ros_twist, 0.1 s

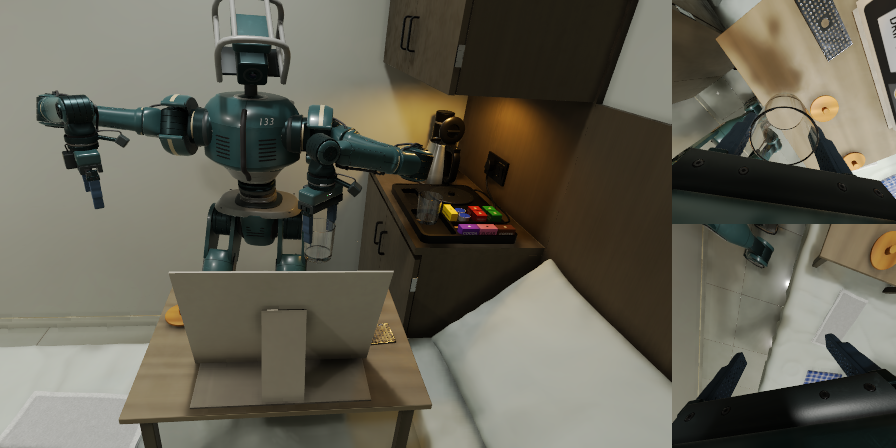R 362 -328 1057, 0 0 -100, 79 61 0, 110. L 404 236 1019, -1 1 -100, 80 -61 -1, 75. Base. Camera 1298 257 1494, -89 2 -45, -1 100 7

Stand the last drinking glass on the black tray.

right_twist: {linear: {x: 0.000, y: 0.000, z: 0.000}, angular: {x: 0.00, y: 0.00, z: 0.00}}
right_gripper: {position: 0.110}
left_twist: {linear: {x: -0.078, y: 0.222, z: 0.040}, angular: {x: -0.01, y: 0.03, z: 0.00}}
left_gripper: {position: 0.070}
cmd_vel: {linear: {x: 0.000, y: 0.000}, angular: {z: 0.00}}
